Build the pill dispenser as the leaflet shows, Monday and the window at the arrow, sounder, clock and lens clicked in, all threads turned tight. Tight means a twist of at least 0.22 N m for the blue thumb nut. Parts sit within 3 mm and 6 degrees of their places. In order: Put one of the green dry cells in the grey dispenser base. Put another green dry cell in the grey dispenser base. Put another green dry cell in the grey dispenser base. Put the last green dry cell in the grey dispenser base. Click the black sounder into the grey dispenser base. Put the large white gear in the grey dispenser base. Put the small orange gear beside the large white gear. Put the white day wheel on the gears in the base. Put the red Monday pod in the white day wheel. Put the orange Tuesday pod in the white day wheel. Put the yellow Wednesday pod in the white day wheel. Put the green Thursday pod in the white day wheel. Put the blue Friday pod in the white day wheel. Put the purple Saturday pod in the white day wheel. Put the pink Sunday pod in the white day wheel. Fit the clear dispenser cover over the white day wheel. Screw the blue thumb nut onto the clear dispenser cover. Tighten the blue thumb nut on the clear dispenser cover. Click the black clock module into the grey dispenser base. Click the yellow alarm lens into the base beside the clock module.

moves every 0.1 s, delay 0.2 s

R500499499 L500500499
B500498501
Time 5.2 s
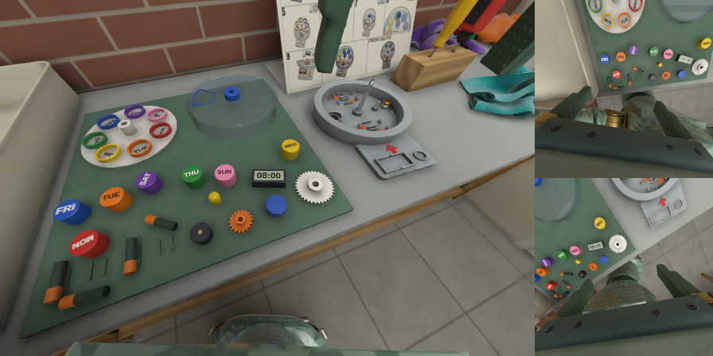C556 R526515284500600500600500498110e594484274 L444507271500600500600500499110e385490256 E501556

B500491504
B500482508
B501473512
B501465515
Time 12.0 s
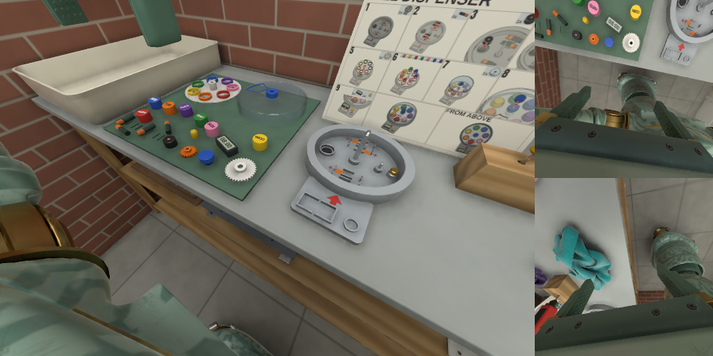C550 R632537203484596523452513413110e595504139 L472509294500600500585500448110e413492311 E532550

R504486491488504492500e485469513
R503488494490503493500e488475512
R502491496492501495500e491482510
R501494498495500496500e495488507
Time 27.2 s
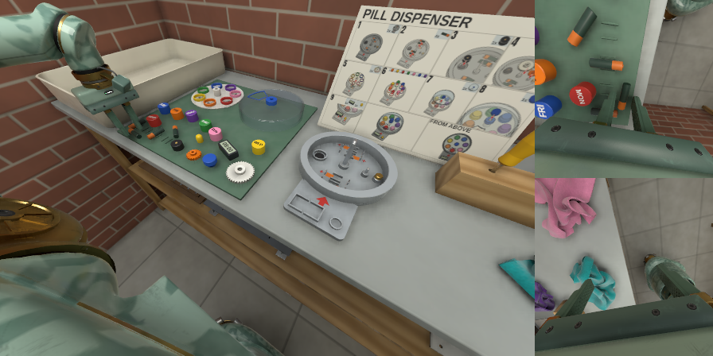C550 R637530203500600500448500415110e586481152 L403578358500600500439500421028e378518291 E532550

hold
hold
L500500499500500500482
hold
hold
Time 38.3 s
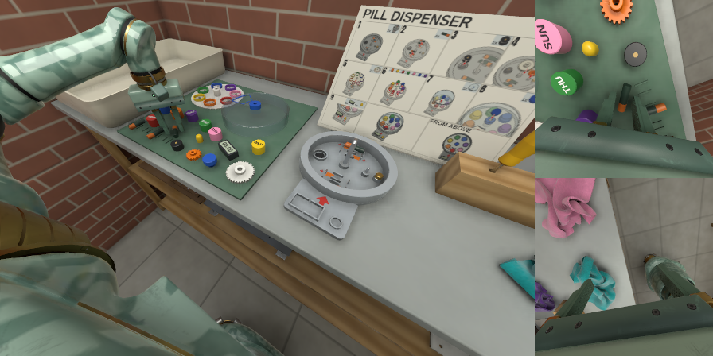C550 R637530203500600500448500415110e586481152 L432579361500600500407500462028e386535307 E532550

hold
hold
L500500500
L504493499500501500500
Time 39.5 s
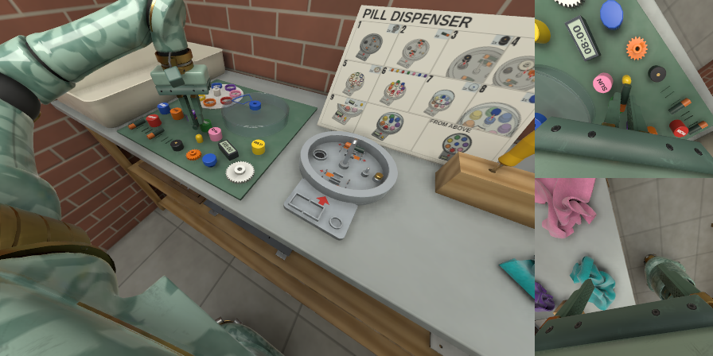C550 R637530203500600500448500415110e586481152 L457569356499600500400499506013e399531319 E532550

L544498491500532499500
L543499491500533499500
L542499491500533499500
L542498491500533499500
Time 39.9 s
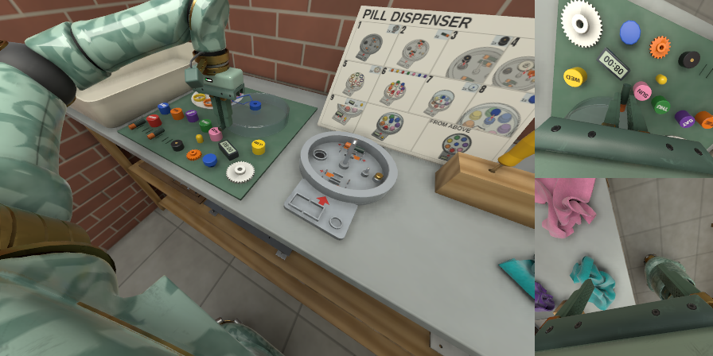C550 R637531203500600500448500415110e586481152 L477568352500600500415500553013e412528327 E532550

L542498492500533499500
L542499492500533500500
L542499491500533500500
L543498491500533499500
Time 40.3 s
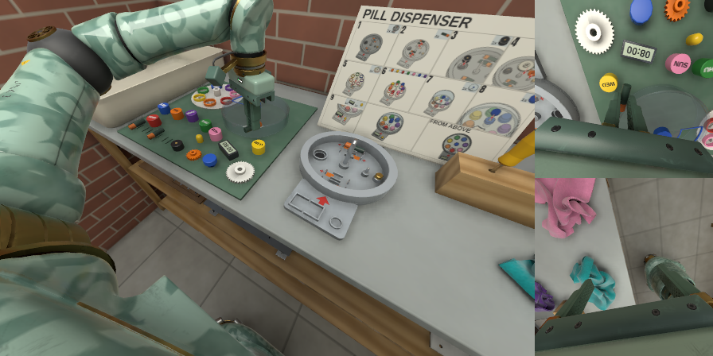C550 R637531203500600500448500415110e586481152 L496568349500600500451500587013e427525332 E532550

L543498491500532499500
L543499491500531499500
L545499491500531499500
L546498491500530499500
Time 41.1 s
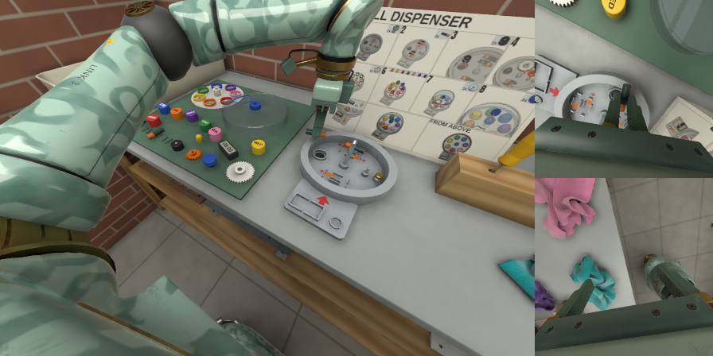C550 R637531203500600500448500415110e586481152 L536567342500600500541500591013e465519331 E532550

L537506492500509499500
L526507495500503499500
L514508498
L505506499
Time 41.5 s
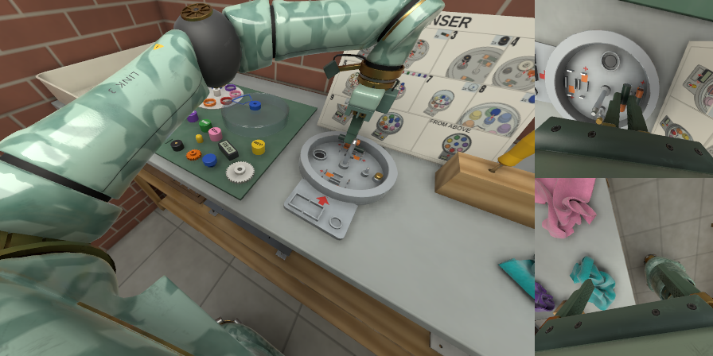C550 R637531203500600500448500415110e586481152 L553570339500600499557501582013e482520324 E532550

L501502500
hold
hold
hold
L500506500
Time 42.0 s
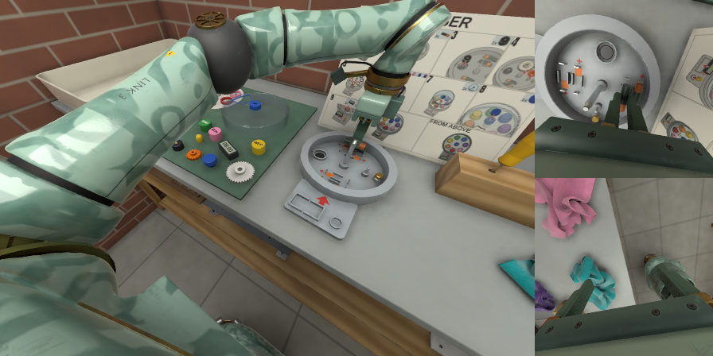C550 R637531203500600500448500415110e586481152 L554571338500600499557500582013e484521324 E532550

L500512500
L500513500
L500511500
L500509500
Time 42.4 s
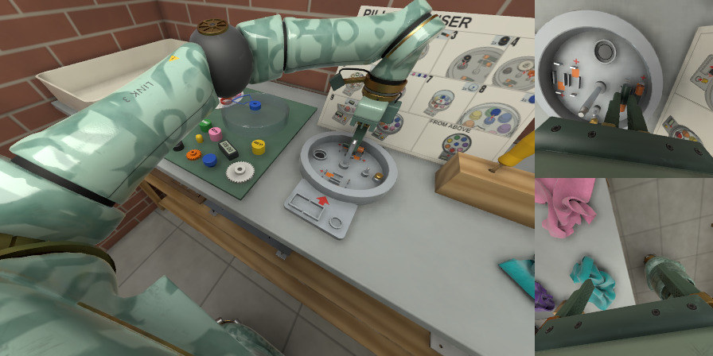C550 R637531203500600500448500415110e586481152 L555576339500600499556500583013e484523324 E532550

L499508500
L499506500
L499508500
hold
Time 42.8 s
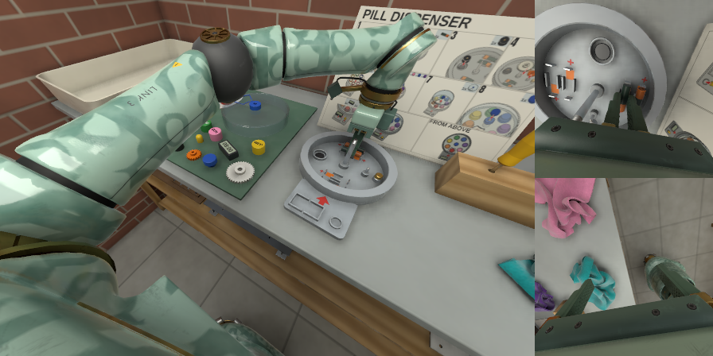C550 R637531203500600500448500415110e586482153 L555578339501600500556500583013e484525325 E532550

hold
hold
L499505500500500501510
L499505500500500501504
L500502500
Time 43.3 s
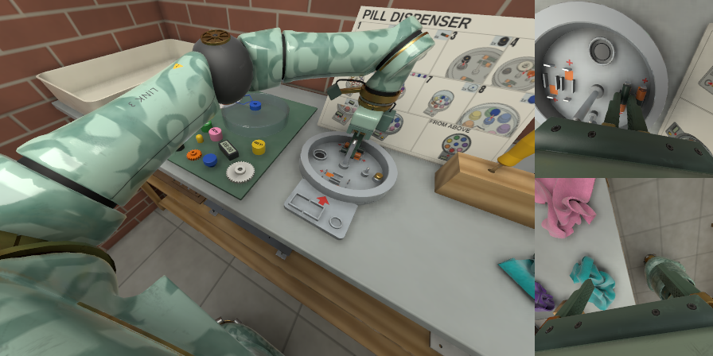C550 R637531203500600500448500415110e586482153 L555579339501600500556500583013e484526325 E532550

L500496500
L500490500
L499487499
L500489500
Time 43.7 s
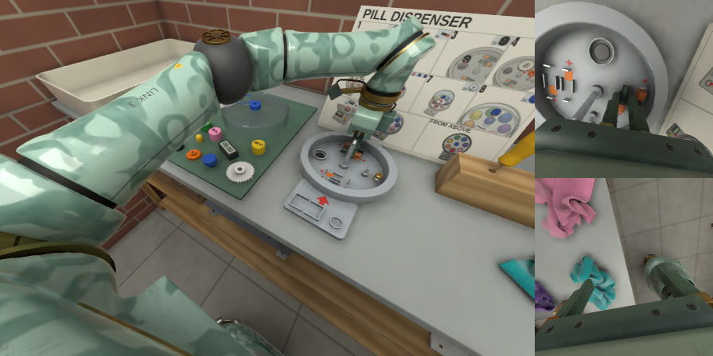C550 R637531203500600500448500415110e586481152 L555578339500600499556501583017e484524324 E532550

L502493503
L504497505501500499500
L504501506502500498500
L503504505503500498500
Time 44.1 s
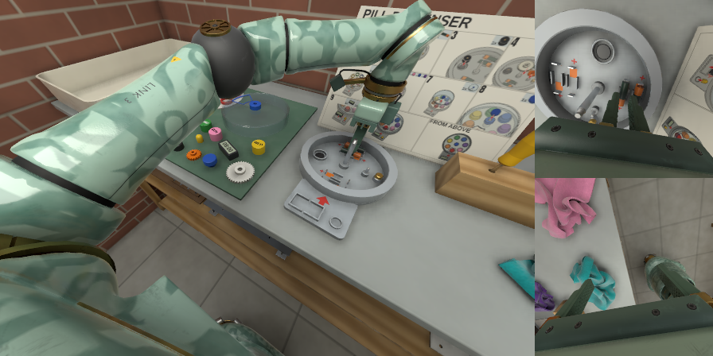C550 R637531203500600500448500415110e586481152 L555575339500600499556501583017e485523323 E532550

L501507502504500498500
L500508500504500497500
L500507500503500497500
L500508500
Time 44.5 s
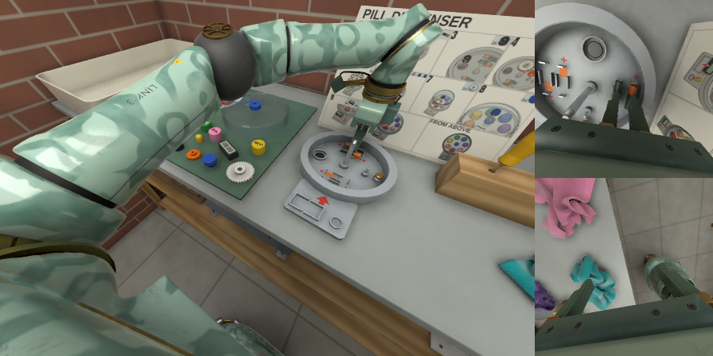C550 R637531203500600500448500415110e586481152 L556577341503600504556495582017e484524325 E532550

L500511500
L500511500499500501500
L500511500497500502500
L500511500493500505500
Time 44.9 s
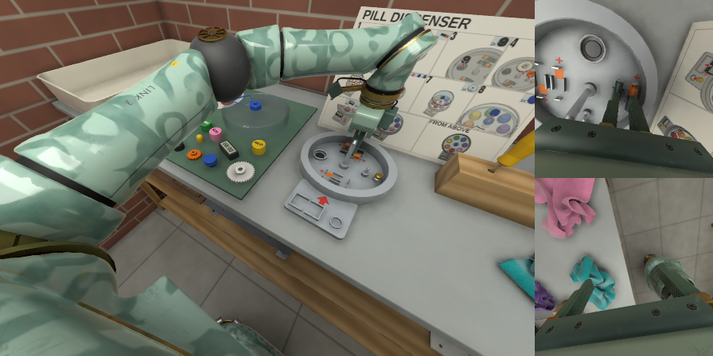C550 R637531203500600500448500415110e586482153 L557578342505600506556492582017e483525325 E532550

L500511500489501508500
L500510500490500507500
L500510500494500504500
L500511500499500500500
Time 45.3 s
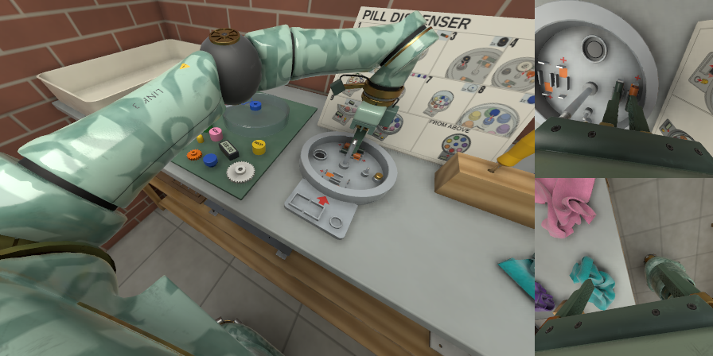C550 R637531203500600500448500415110e586482153 L557578342497600496556505582016e491525321 E532550

L500511501505500496500
L500511501506500496500
L500510501502501498500
L500510501
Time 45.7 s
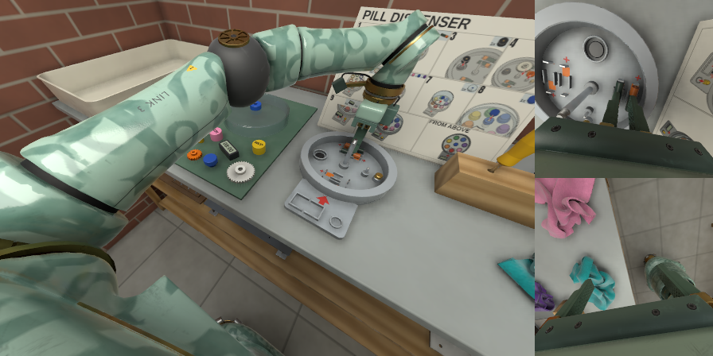C550 R637531203500600500448500415110e586482153 L557578342500600499556501583016e488525323 E532550

hold
hold
L500497500
L497485501499500500500
L481476503500497500500
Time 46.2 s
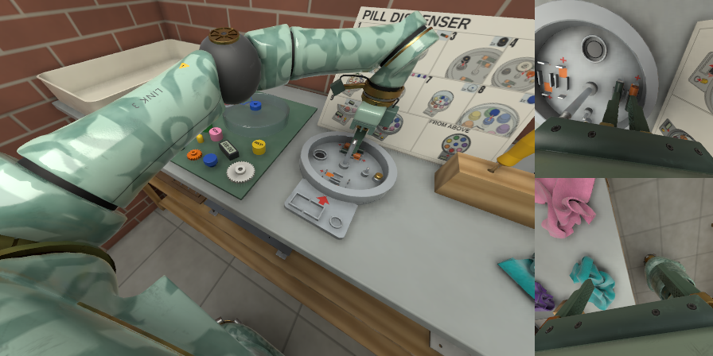C550 R637531203500600500448500415110e586482153 L557578341500600500557500582017e487524323 E532550

L462477504500493500500e461490518
L450485506499488500500
L444493508499484500500
L443496507500482500500
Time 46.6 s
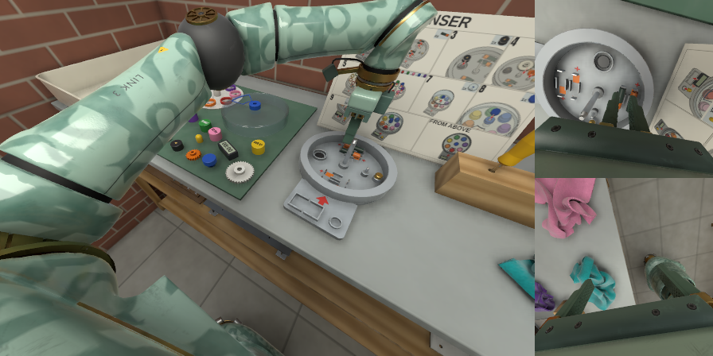C550 R637530203500600500448500415110e586481152 L546569343500600500550500586017e472520329 E532550

L443497507500481501500
L443498507499479501500
L444499507499477501500
L445499507500477501500
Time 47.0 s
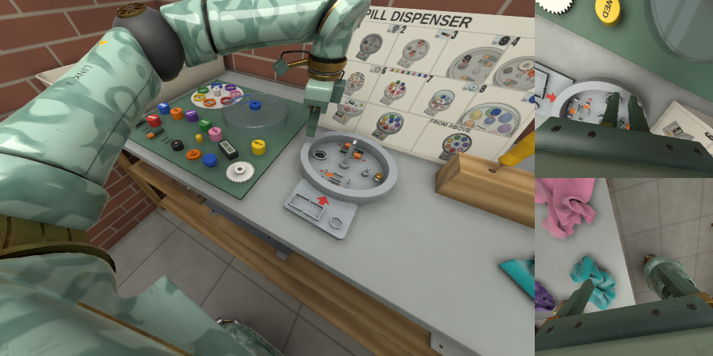C550 R637530203500600500448500415110e586481152 L521568346501600500525500597017e447520333 E532550

L446499507500477501500
L446499507500476500500
L446499507499476500500
L446499507499476501500
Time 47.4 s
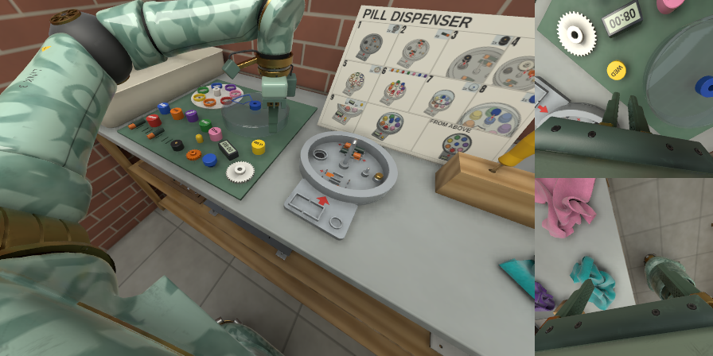C550 R637530203500600500448500415110e586481152 L498567348501600500491500600017e425523331 E532550

L446499506500476501500
L446499506500476501500
L445499507500476501500
L444499507499477501500
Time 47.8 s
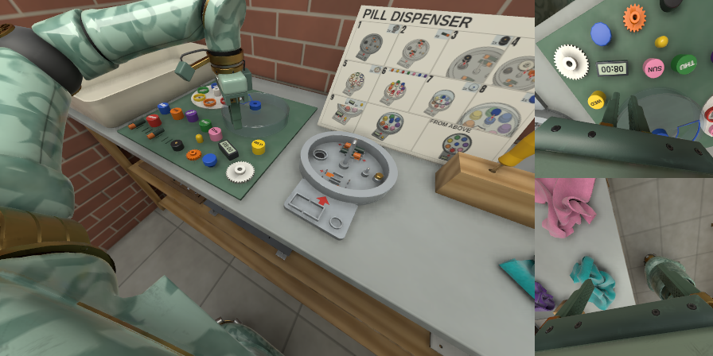C550 R637530203500600500448500415110e586481152 L475567351501600500456500590017e406526323 E532550

L444499507499478500500
L443499508500480500500
L442500508500482501500
L442502507500483501500
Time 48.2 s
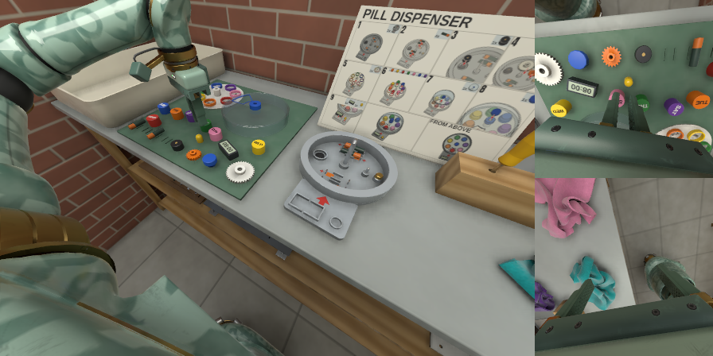C550 R637530203500600500448500415110e586481152 L451567354501600500429501570017e391530312 E532550

L444503507500486501500
L453505506500492501500
L465507505500496501500
L479508503
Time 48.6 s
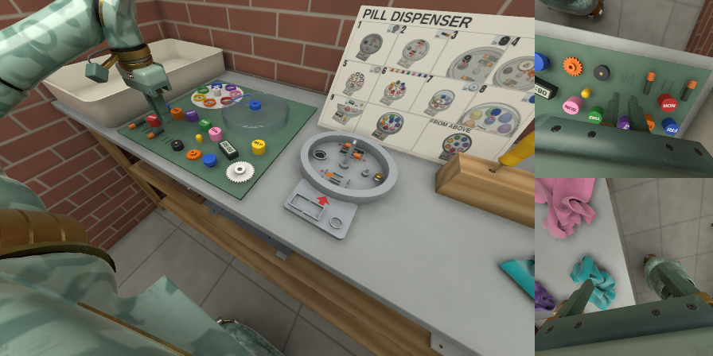C550 R637530203500600500448500415110e586481152 L427568357501600500415501553017e383535303 E532550

L489507501500500500500
L495505500
hold
hold
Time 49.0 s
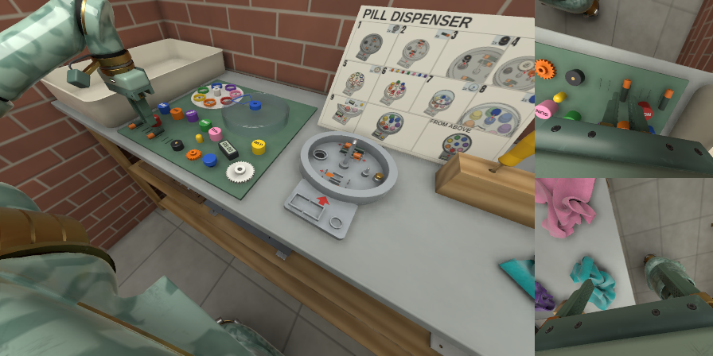C550 R637530203500600500448500415110e586481152 L418571358501600500414501551017e381537300 E532550

hold
L501506500500500500511
L501513501
L500515501500499500500
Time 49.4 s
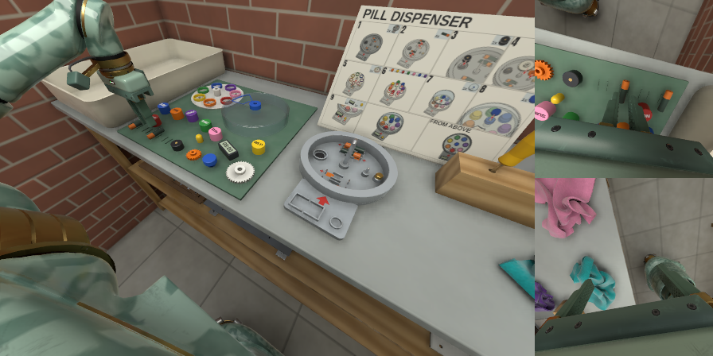C550 R637530203500600500448500415110e586481152 L419572358501600500414501551017e381537300 E532550

L500513500
L500509499
L500506499
L499503500
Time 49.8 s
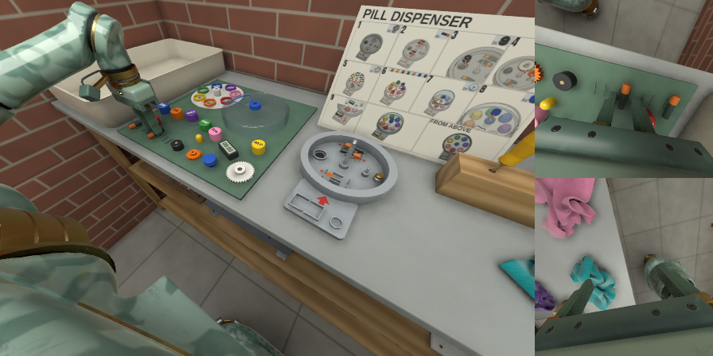C550 R637530203500600500448500415110e586481152 L419578358501600500414501551028e380538299 E532550

hold
hold
hold
L500500499500500500482
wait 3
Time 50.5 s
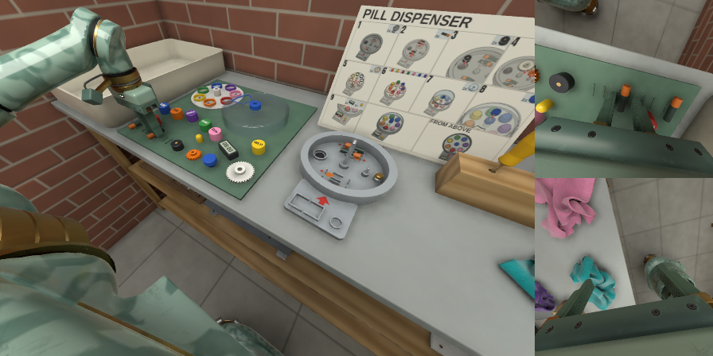C550 R637530203500600500448500415110e586481152 L419579358501600500414501551028e380538299 E532550

L500499500
hold
L503493499
L508482496500498500497
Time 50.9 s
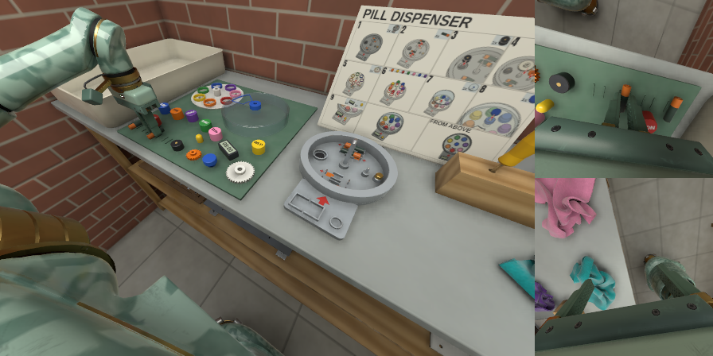C550 R637530203500600500448500415110e586481152 L419579358501600500414501551013e380538299 E532550

L520477491500495500497
L536479485500490501506
L547485482500486501500
L550490480500483500500
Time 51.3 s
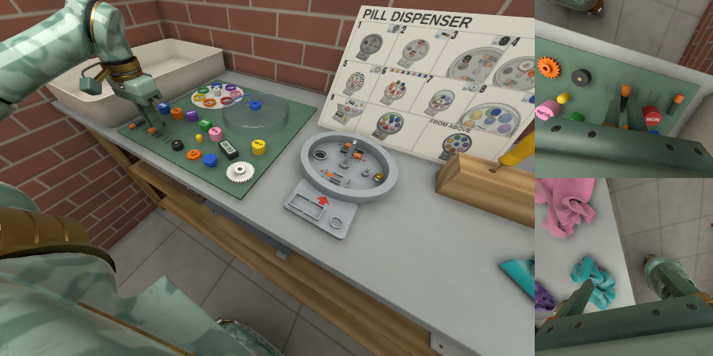C550 R637530203500600500448500415110e586481152 L425572356501600500411500546013e381536301 E532550

L550494479500482499500
L550497480500480499500e520488522
L550498481499479500500e523486523
L549498481499478500500
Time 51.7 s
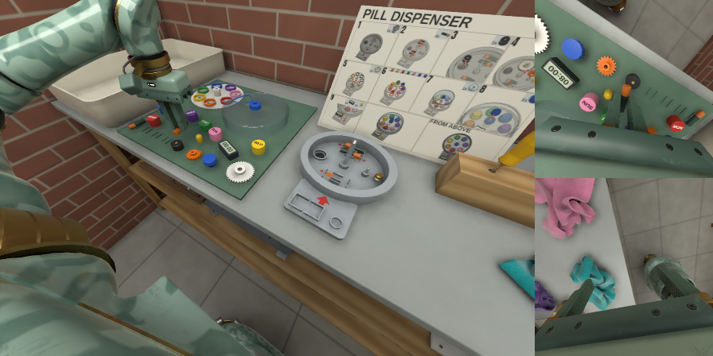C550 R637531203500600500448500415110e586482152 L450568347500600501402499517013e390532311 E532550

L549499481500478499500
L549499480500477499500
L548499480500477499500
L548499481500477499500
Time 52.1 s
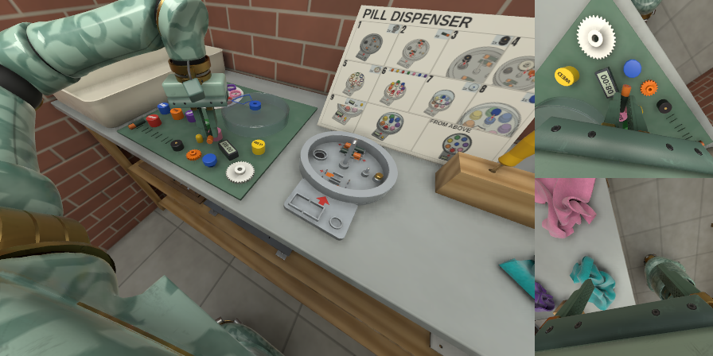C550 R637530203500600500448500415110e586481152 L471567338499600501401500484013e403527321 E532550

L549499481500477500500
L549499480500477500500e547496518
L549499480500478499500
L550498480500479499500
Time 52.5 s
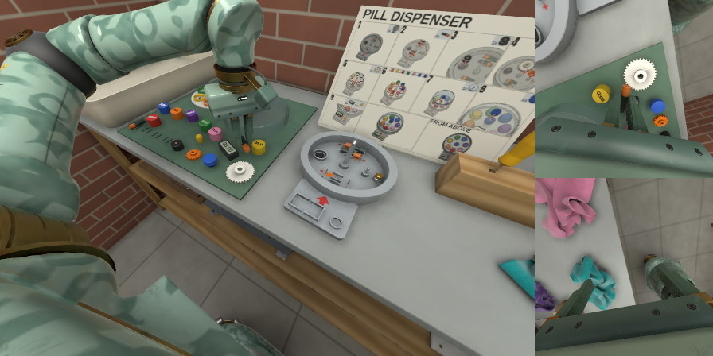C550 R637530203500600500448500415110e586481152 L492567330499600501413499451013e422526331 E532550

L551499481500480499500
L551500480500482499500
L551501479500483499500
L551502480500485499500
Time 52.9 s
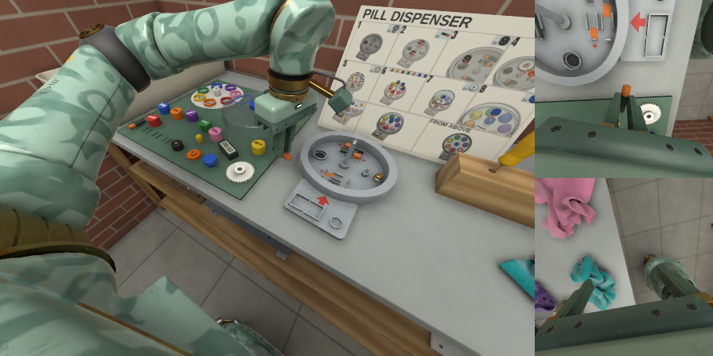C550 R637530203500600500448500415110e586481152 L514567322499600501431500428013e445526334 E532550

L546504482500490499500
L536506486500495499500
L524507491
L513508496
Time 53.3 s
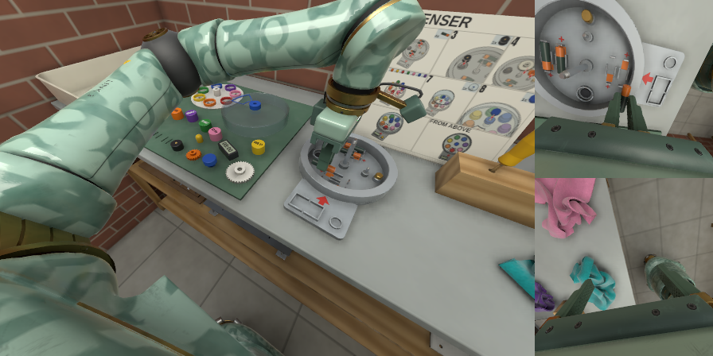C550 R637531203500600500448500415110e585481152 L533568314499600500443500418013e466527332 E532550

L505506498
hold
hold
hold
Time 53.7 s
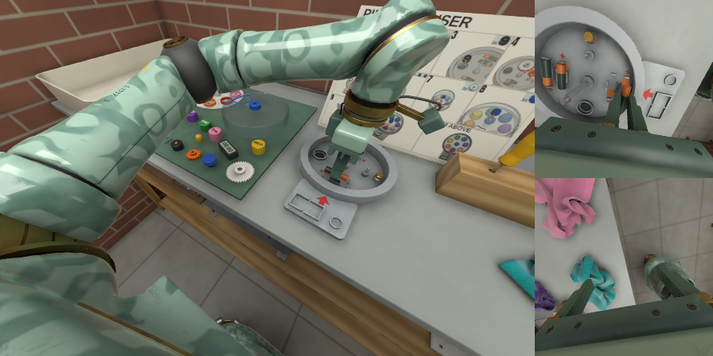C550 R637530203500600500448500415110e586481152 L537571313500600500443500418013e469529331 E532550

L501506500
L502512500
L501514500
L500512499
L500510499
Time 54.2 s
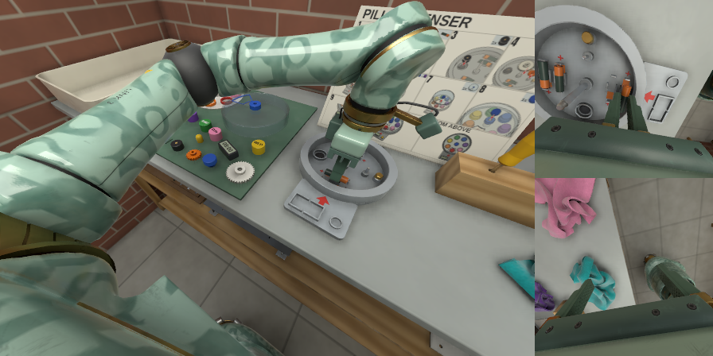C550 R637531203500600500448500415110e586481152 L538574313500600500443500418013e469531331 E532550

L500508500
L500508500
L500507500
hold
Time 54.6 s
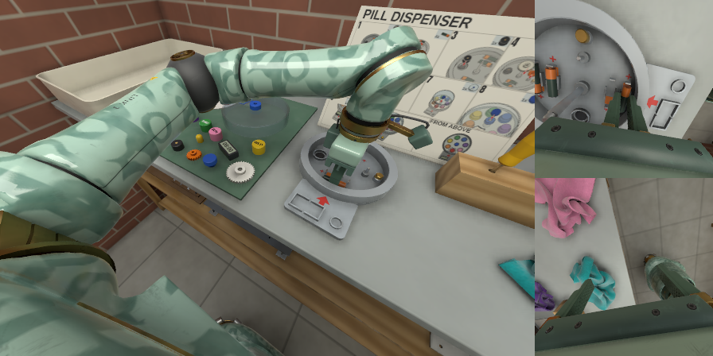C550 R637530203500600500448500415110e586482152 L538579313500600500443500418013e469534332 E532550

hold
hold
L500504500500500500510
L500504500500500500504
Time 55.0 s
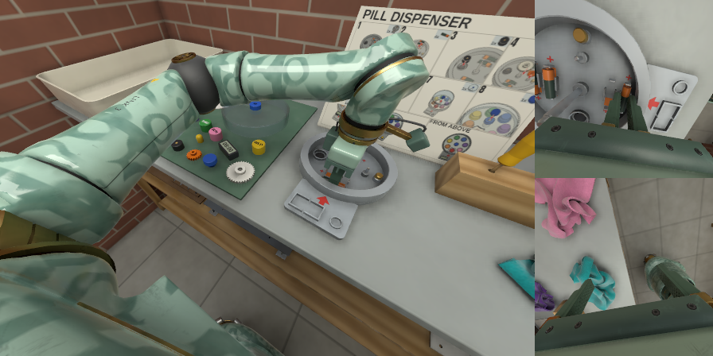C550 R637531203500600500448500415110e586482152 L538579313500600500443500418013e469534332 E532550

L499497498
L499484498
L491475503500502500500
L475475510500504500500
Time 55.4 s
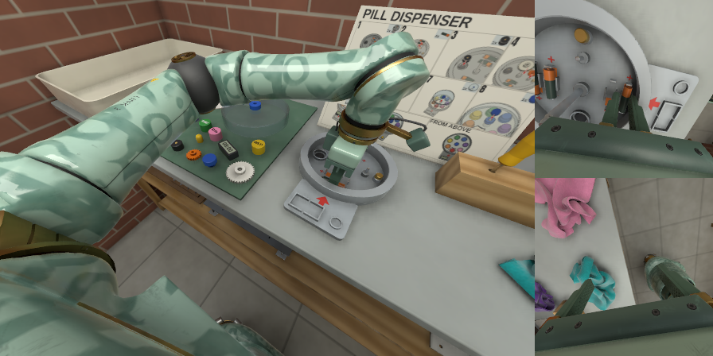C550 R637530203500600500448500415110e586481152 L538578313500600500443500418017e469534332 E532550

L460481516500507500500
L452489520500511500500
L448494521500514500500
L447497521500516501500
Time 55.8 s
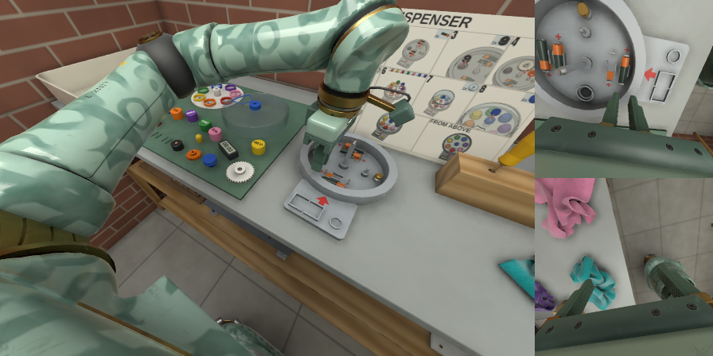C550 R637530203500600500448500415110e586481152 L523568319500600501435501424017e454527334 E532550

L447498522500517501500
L448498522499518501500
L448499521500519501500
L449499520500520500500
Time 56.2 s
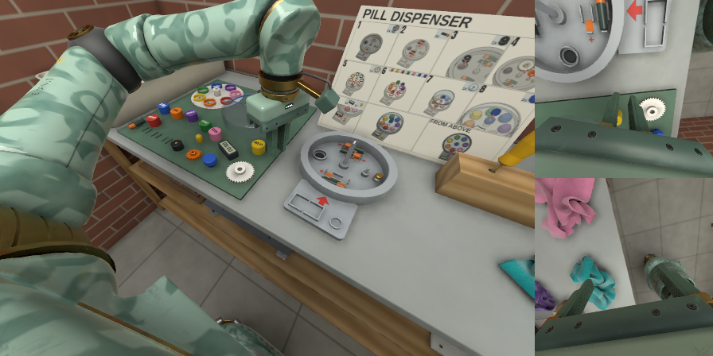C550 R637530203500600500448500415110e586482152 L500568329500600500418500443017e429526333 E532550

L449499520500520500500
L449499521500520501500
L450499521500521501500
L450499521500521500500
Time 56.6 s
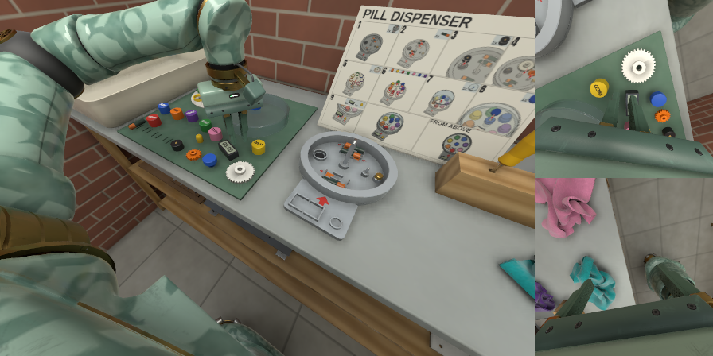C550 R637530203500600500448500415110e586481152 L481567336501600500406501466017e413526327 E532550

L449499521500521500500
L449499521500521501500
L450499521501521501500
L449499521501520500500
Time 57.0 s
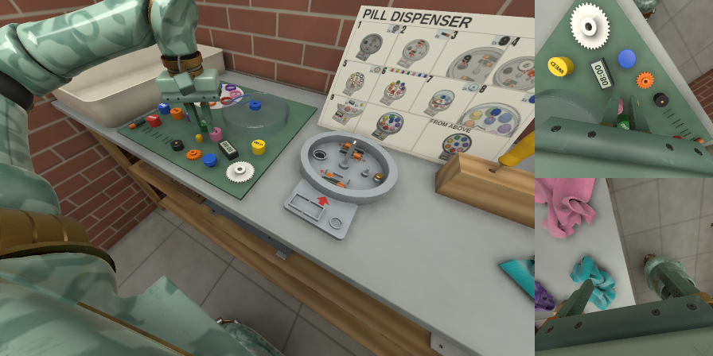C550 R637530203500600500448500415110e586481152 L459567345501600500400501497017e397528317 E532550

L448499522500519500500
L448499522500518501500
L448500522501517501500
L447500522501516500500
